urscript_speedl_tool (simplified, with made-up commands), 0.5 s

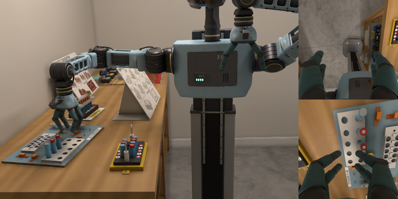R -334 427 1158, 1 100 0, -94 1 35, 32, tips 19 -24 131, 19 24 131, -19 24 131, -19 -24 131. L 302 203 1051, 0 100 0, -98 0 20, 112, tips 19 66 131, 19 -66 131, -19 -66 131, -19 66 131. Base. Camera 1390, -1 28 96, 100 5 0

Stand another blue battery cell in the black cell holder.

right: speedl(in_tool([0.009, 0.037, 0.007, -0.01, 0.01, 0.19]), a=5)
right: rq_move(183)
right: set_thumb([0.000, 0.000, 0.000])
right: set_index([0.000, 0.000, 0.000])
right: set_middle([0.000, 0.000, 0.000])
right: set_ring([0.000, 0.000, 0.000])
left: speedl(in_tool([0.000, 0.000, 0.000, 0.00, 0.00, 0.00]), a=5)
left: rq_move(0)
left: set_thumb([0.000, 0.000, 0.000])
left: set_index([0.000, 0.000, 0.000])
left: set_middle([0.000, 0.000, 0.000])
left: set_ring([0.000, 0.000, 0.000])
set_base([0.000, 0.000, 0.000])
